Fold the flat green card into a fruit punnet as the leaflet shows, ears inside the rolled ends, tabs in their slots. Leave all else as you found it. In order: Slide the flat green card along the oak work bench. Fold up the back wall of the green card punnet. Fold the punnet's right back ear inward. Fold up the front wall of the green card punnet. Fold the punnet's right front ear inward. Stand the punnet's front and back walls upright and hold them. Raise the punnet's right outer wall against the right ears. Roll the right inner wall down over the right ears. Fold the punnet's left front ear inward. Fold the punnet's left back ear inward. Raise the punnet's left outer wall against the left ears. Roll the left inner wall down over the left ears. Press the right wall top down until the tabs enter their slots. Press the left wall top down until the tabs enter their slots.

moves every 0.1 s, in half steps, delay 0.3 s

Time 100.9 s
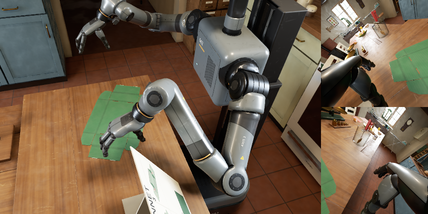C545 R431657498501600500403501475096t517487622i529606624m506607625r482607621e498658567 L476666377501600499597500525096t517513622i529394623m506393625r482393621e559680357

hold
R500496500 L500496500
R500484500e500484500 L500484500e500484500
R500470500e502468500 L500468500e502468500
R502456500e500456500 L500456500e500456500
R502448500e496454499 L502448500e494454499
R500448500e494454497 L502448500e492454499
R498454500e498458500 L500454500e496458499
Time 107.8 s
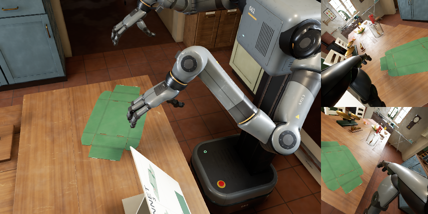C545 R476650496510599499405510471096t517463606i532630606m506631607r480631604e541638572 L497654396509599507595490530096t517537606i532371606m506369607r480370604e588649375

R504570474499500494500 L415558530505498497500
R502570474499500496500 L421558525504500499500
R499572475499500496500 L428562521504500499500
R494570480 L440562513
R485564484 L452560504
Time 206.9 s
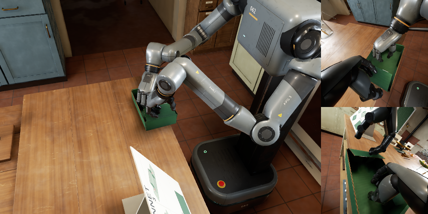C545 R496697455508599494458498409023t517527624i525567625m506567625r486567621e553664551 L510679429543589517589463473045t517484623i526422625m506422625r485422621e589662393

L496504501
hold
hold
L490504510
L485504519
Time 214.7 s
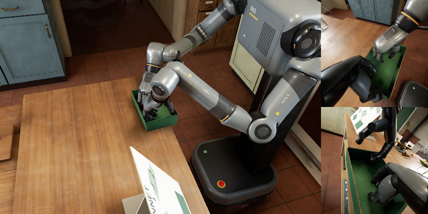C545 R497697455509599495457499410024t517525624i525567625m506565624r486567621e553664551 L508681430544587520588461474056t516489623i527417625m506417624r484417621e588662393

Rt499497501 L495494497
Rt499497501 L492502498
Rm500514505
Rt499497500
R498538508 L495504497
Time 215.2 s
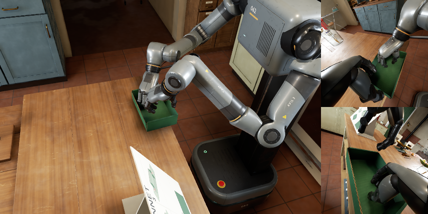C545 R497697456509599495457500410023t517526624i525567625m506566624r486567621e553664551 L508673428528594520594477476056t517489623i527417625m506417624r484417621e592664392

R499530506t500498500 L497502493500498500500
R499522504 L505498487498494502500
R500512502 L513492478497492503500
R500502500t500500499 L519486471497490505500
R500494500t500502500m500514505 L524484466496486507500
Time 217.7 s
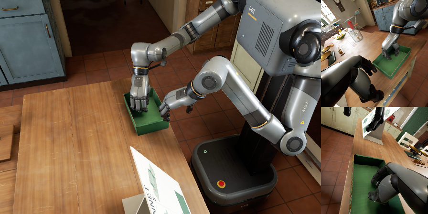C545 R490689446514599506477509403023t517527624i525567625m506566625r486567621e537655539 L520664411512597519599488499056t517489623i527417625m506417624r484417621e609667386

R495478523504506491500t500496500i500504500m500504500r500503500
R492486529510514484500
R487490532515518477500r500503500
R487494532516520475500t500495500i500505500m500505500r500505500
R485496531518522475500t500497500i500503500m500503500r500504500
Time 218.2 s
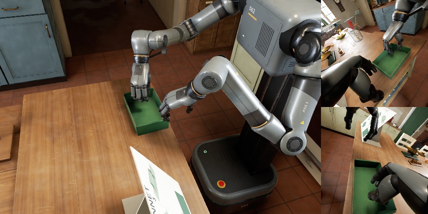C545 R490680452519598507474512404026t517526624i525568625m506568624r485568621e535653541 L520664411512597519599488499056t517489623i527417625m506417624r484417621e609667386

R485496530520520474500t500493500i501507500m500507500r499507500
R488496526520518476500t500497500i500502500m500502500r500502500
R491498521516514483500t500493500i501506500m500506500r499506500
R495498513510510490500
R497498505505504495500
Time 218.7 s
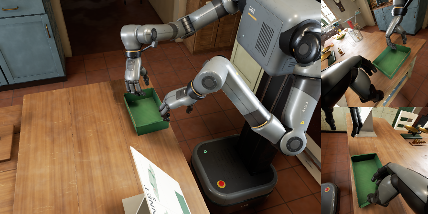C545 R487678461543589517463535414040t517519624i526575625m506575625r485576621e531648538 L520664411512597519599488499056t517489623i527417625m506417624r484417621e609667387

R500500502
hold
hold
hold
hold
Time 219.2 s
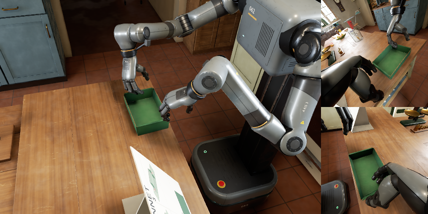C545 R486678463550584521460543419050t516514624i527580625m506580625r484580621e529647538 L520664411512597519599488499056t517489623i527417625m506417624r484417621e609667387

L504498501
L506496501
L506496501
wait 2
R500502500
R499508496
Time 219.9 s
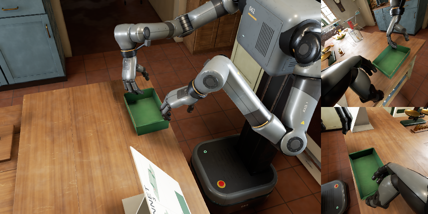C545 R486678463550584521460543419050t516514624i527580625m506580625r484580621e529647538 L521663412512597519599488499056t517489623i527417625m506417624r484417621e610667386

R499516494498502502500
R500528490
R502536490
R500536492500502502500
R499532494
R500530498
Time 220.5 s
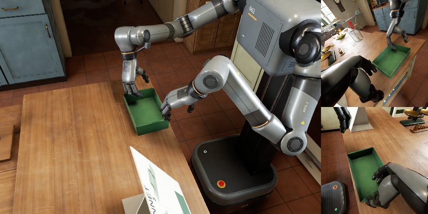C545 R486681462550584519459542419050t516514624i527580625m506580625r484580621e530648537 L521664412512597519599488499056t517489623i527417625m506417624r484417621e610667386

R502528500
R500526500
R502530500t500503500
R502532502t500505500
R502532502t500508500r500503500
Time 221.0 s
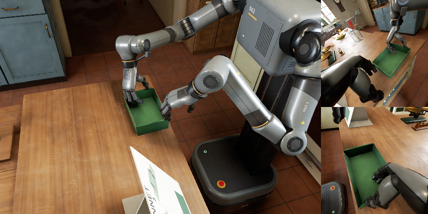C545 R486689460549585519458542419053t517510624i527580625m506580625r485579621e532649536 L521663412512597519599488499056t517489623i527417625m506417624r484417621e610667387

Rt500508500i500498500m500499500r500499500
R501528504t500512500i500496500m500498500r500497500
hold
hold
hold
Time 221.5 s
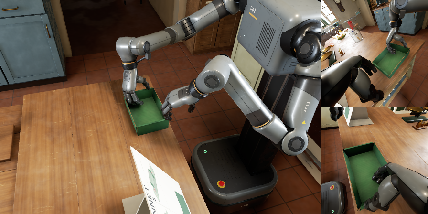C545 R486690460549585520459543420058t518505623i526579625m506579625r485576621e531649535 L522663412512597519599488499056t517489623i527417625m506417624r484417621e610667387

hold
R502518502 L485504505501504496500
R502508502 L473510512502508490500t500499500r500501500
R500496500498504502500t498511501i500501500m500501500r500503500 L458514521502514484500i500501500m500501500
R498482500498506502500t498507501i500504500m500503500r499506500 L446518529503520478500i500502500m500502500r500502500
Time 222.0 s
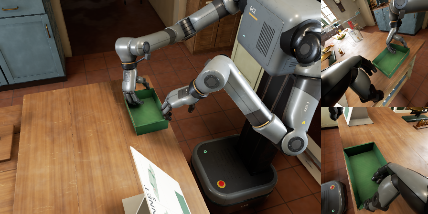C545 R486690460549585520459543420056t519505623i526576625m506578625r485573621e531649535 L522663412512597519599488499056t517489623i527417625m506417624r484417621e609666386

R496468501495506503500t499504500i501505500m500504500r499507500 L442522532506522475500t500496500m500501500e422464493
R495458505492504507500t500499500i500505500m500504500r499506500 L442526532508524475500t500498500m500502500r500502500e422456493
R497452514492504510500 L444528531509522477500t500496500i500502500m500501500e427462506
R496444520489506514500i500502500r500502500 L448530530509520479500t499500500i500501500
R495446521487506513500 L460532524507516485500
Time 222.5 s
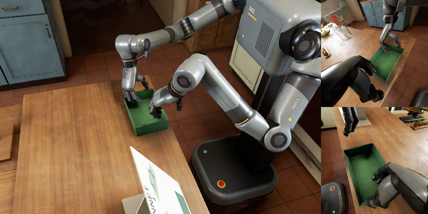C545 R485685460549586517455542421051t517513624i527580625m506581625r484580621e531649537 L509668419533592519594470482052t517487623i527419625m506418624r484419621e590659386

R495452521487506513500r500501500 L474532517505510489500
R499472514492504508500 L488534508t500501500
R501486504 L496536501500502500500
R500496500498500500500 L500540498
L500540500
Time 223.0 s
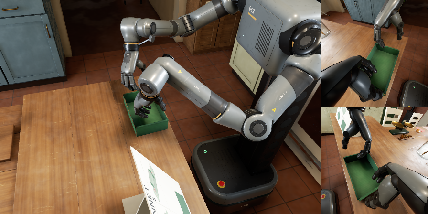C545 R484673464539592506448528420055t517511624i527583625m506583625r484583621e533650544 L500676424550584519584457467050t516486623i527420625m506419625r484420621e578654390

R500500500500500500500 L500538500
L500532500
L502528500
L502528500
L502528500
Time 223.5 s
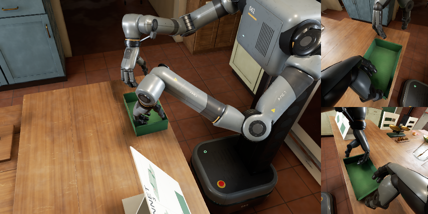C545 R483671465538592504447526419055t517511624i527583625m506583625r484583621e534650545 L499687424551584518584457466051t517487623i527420625m506419625r484420621e580656391

L504532501
R498502500 L506532501t501492500i500501500m500501500
R498502500 L506528501t501486501i500504500m500502500r500505500
L506526499503498503500t500485500
hold
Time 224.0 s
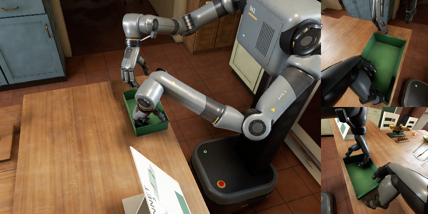C545 R484671465538592504447526419055t517511624i527583625m506583625r484583621e534650545 L499690425551584517583456466061t517497623i527420625m506419625r484420621e579656392

Lt499485500
hold
hold
hold
R497502497
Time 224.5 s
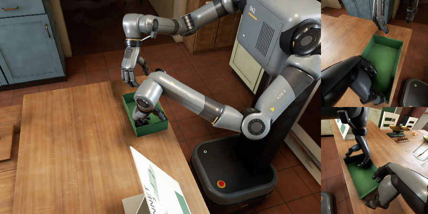C545 R484671465538592504447526419055t517511624i527583625m506583625r484583621e534650545 L498690425552584518583455466058t519497623i526424625m506421625r485425621e579656392

R495502497
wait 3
R498500502t500499500i500501500m500501500r500501500 L506518499
R499498506t500497500i500503500m500503500r500503500 L504510499
R500494510500502502500 L504498501
R501490515499502504500t500497500i500503500m500503500r500503500 L502484500
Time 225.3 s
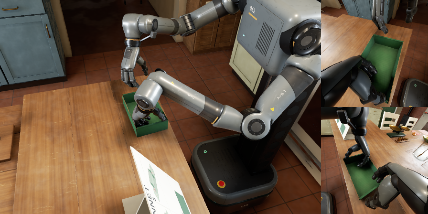C545 R484671465538592504447526419055t517511624i527583625m506583625r484583621e534650545 L499690425552583518583455466058t519496623i526424625m506421625r485425621e579656392

R500488520501504504500t500497500i500503500m500503500r500503500 L500472500t499493500i500496500m500499500r499494500
R501486523501504504500t500497500i500503500m500503500r500503500 L498464500t499500500i501494500m500497500r499493500
R503486525499504504500t500495500i500504500m500504500r500504500 L500456500
R502484527499504504500 L500452500t500503500i500498500
R502482527499504504500t500495500i500505500m500505500r500505500 L500454500t500504500i500497500m500497500r500497500
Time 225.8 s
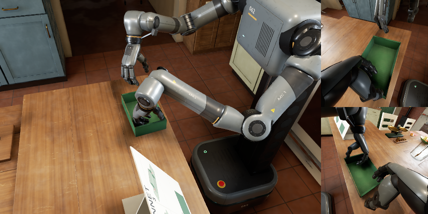C545 R483669469535593504444524421063t517507624i527587625m506587625r484587621e535650549 L499686425551584519584457466047t517485623i526422625m506421625r485422621e579655391

R502484527499504504500 L502456498t500503500i500498500m500498500
R503484523499504504500t500495500i500505500m500505500r500505500 L508460492497496503500t500505500i500495500m500495500r500495500
R503488521499504504500m500504500 L518464482496492509500t500502500i500498500m500498500r500498500e520500474
R502488519501504504500t500496500i500503500m500504500r500504500 L533466470495486515500t500506500i501494500m500494500r499494500e543508462
R503490513 L544466461491480521500t500502500i500498500m500498500r500498500e561518464
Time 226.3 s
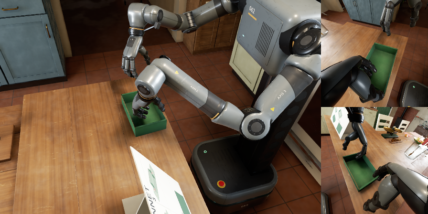C545 R484664476532595501440521423076t517501624i528593625m506593625r483593621e538650555 L499674425550585519584458467057t517490623i527417625m506416624r484416621e577653389

R502494509 L549468454493478523500t500507500i501493500m500493500r499493500
R501498506500500500500 L551472454493478523500t500502500i500498500m500498500r500498500
L551476454495476523500t500507500i501493500m500493500r499493500
L548480457495478521500t500503500i500498500m500498500r500498500
L536486465497484516500t500506500i501494500m500494500r499494500
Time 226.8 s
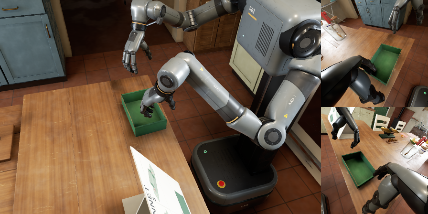C545 R484662479530596501438520424084t517496624i528596625m506597625r483597621e539650557 L507666416533592519594470482067t517495624i527411625m506411625r484411621e590656382

L524492477497490512500i500497500
L511496488501494506500
hold
R500500500
hold
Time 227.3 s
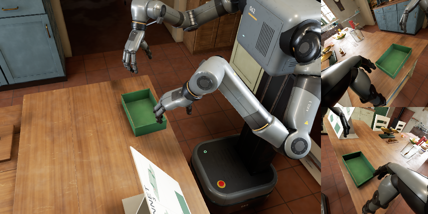C545 R484662480529596501438520424084t517496624i528597625m506597625r483597621e539650557 L517661406512597519599488500083t516503624i528403625m506404625r483403621e608661378

hold
hold
R502500500
R504500501
hold
hold
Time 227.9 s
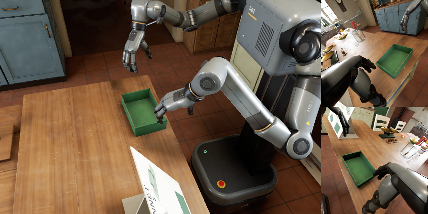C545 R484662480529596501438520424084t517496624i528597625m506597625r483597621e539650558 L518661406511597520599488500084t516504624i528403625m506403625r483402621e609661379

hold
hold
hold
R500498500
hold
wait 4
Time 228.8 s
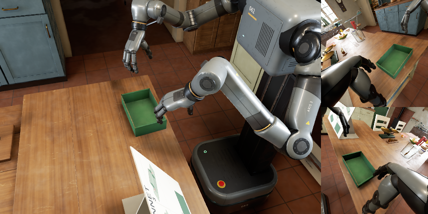C545 R485662480529596501438520424084t517496624i528597625m506597625r483597621e539650558 L518661406511597520599488500084t516504624i528403625m506403625r483402621e609661379

hold
hold
hold
hold
hold
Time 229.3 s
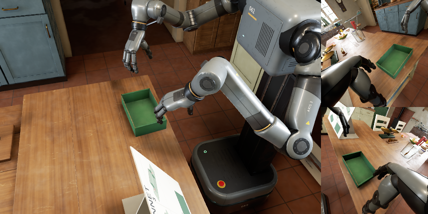C545 R485662480529596501438520424084t517496624i528597625m506597625r483597621e539650558 L518661406511597520599488500084t516504624i528403625m506403625r483402621e609661379

hold
hold
hold
hold
hold
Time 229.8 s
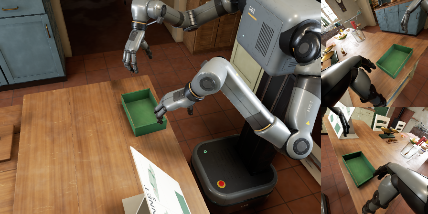C545 R485662480529596501438520424084t517496624i528597625m506597625r483597621e539650558 L518661406511597520599488500084t516504624i528403625m506403625r483402621e609661379

done
